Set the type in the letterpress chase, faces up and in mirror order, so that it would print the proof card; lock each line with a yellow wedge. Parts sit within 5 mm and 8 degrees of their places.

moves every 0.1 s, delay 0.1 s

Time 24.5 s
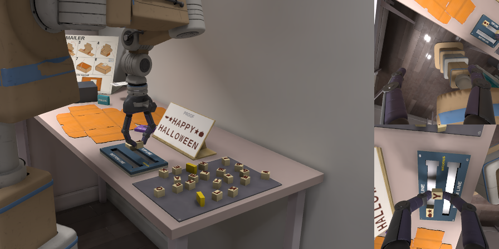C518 R461611552500600499420500440016t500484645i500517646e494517519 L368534574500600500590500457126t500575646i500426647e315462581

R494506517e483504511
R499504505
hold
hold
hold
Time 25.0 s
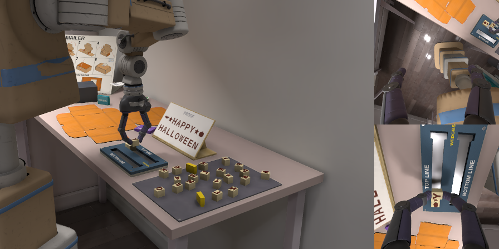C518 R458614562500600500419500442016t500484645i500517646e486518524 L368534574500600500590500456126t500575646i500426647e314462581

R499505501500501500500
R499511503
R498511503
R499508502
R499505500
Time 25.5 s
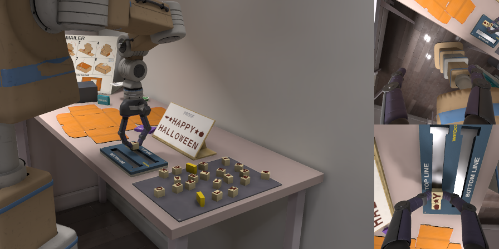C518 R457618563500600500418500442016t500484645i500517646e483521525 L368534574500600500590500457126t500575646i500426647e314462581

R500504499
R500501499501500500500
hold
hold
Rt500518492i500473487
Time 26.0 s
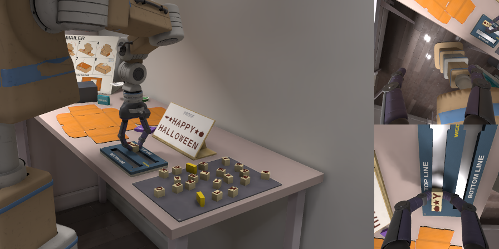C518 R457619563500600500418500443016t500484645i500517646e483522525 L368534574500600500590500457126t500575646i500426647e314462581

R499499500t500506498i500490497
Rt500499500i500501500
R499498499t500497500i500503500
R500493499t500495500i500505500
R501487498t500493500i500507500
R503483497t500494500
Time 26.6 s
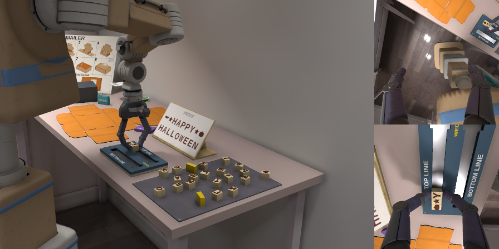C518 R457618564500600500418500442025t500479645i500521646e483522525 L368534574500600500590500457126t500575646i500426647e315462581

R509483494
R522486488
R536491480t500499501
R550494473500501500500
R556494470
